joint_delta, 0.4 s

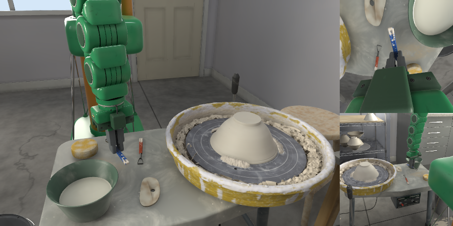R joints -10 21 9 25 -28 6 2, 624 25 589, -1 0 -100, 31 -95 -1, 10. Camera 1195 17 966, -86 24 -44, 26 96 1

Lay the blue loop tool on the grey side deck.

R500522503491500488489490
